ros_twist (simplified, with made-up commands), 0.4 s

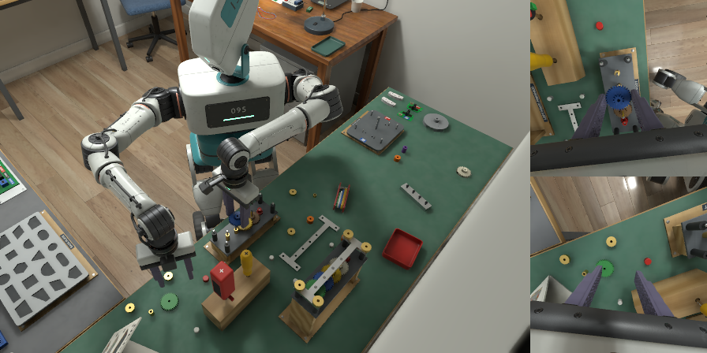R 582 -259 92, 0 0 -100, -7 100 0, 64. L 454 -68 128, 1 0 -100, -84 -54 0, 49. Base. Camera 1072 -152 1029, -63 17 -76, 24 97 2

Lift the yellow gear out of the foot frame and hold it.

right_twist: {linear: {x: -0.122, y: 0.178, z: 0.090}, angular: {x: 0.01, y: 0.00, z: 1.61}}
right_gripper: {position: 0.064}
left_twist: {linear: {x: -0.056, y: 0.196, z: 0.032}, angular: {x: 0.00, y: 0.00, z: 0.00}}
left_gripper: {position: 0.040}
cmd_vel: {linear: {x: 0.000, y: 0.000}, angular: {z: 0.000}}
